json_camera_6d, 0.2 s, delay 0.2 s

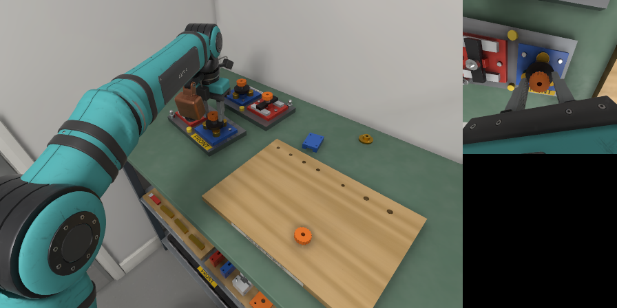R -55 -121 837, 8 73 68, 88 27 -39, 44. Camera 560, -8 -73 -68
{"arm": {"position": [-0.055, -0.121, 0.837], "rotation": [0.470, -0.628, 0.620, 0.879, 0.273, -0.390], "gripper": 0.044}}

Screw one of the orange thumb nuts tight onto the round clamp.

{"arm": {"position": [-0.056, -0.121, 0.836], "rotation": [0.500, -0.618, 0.607, 0.863, 0.294, -0.411], "gripper": 0.000}}
